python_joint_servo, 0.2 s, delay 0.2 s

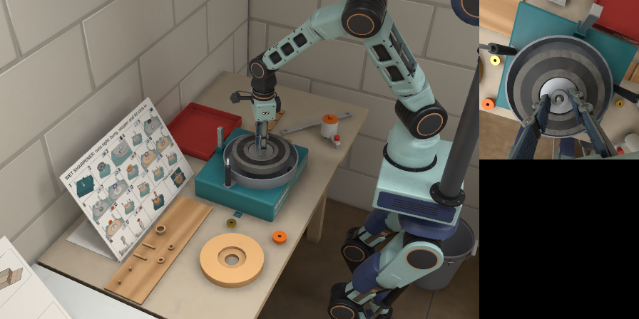R joints -32 29 -36 115 24 43 -47, 466 14 944, 1 0 -100, 46 -89 1, 38. Torso joints 381. Base. Camera 90 1328 2032, 25 -72 -64, -95 -33 1
arm.servo_j([-0.554, 0.509, -0.629, 2.005, 0.425, 0.754, -0.813])
arm.gripper.move(0.038)
torso.move(0.381)
base.move(0.000, 0.000, 0.000)

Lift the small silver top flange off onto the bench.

arm.servo_j([-0.555, 0.508, -0.630, 2.005, 0.425, 0.754, -0.812])
arm.gripper.move(0.000)
